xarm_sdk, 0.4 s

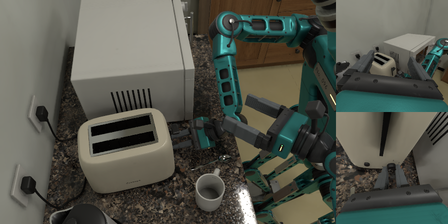R 533 16 947, 84 -12 -52, 12 -91 41, 23. L 401 160 1278, 74 -67 -7, -66 -70 -26, 94. Camera 571 535 1806, -2 -60 -80, -99 9 -4
right.set_servo_cartesian([532.7, 15.6, 947.1, 142.2, -48.5, 37.6])
right.set_gripper_position(207)
left.set_servo_cartesian([401.1, 159.9, 1278.0, -104.9, -74.3, -117.8])
left.set_gripper_position(850)

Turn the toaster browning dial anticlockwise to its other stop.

right.set_servo_cartesian([533.2, 14.2, 947.6, 119.4, -35.1, 53.1])
right.set_gripper_position(179)
left.set_servo_cartesian([401.4, 159.6, 1278.0, -105.0, -74.3, -117.8])
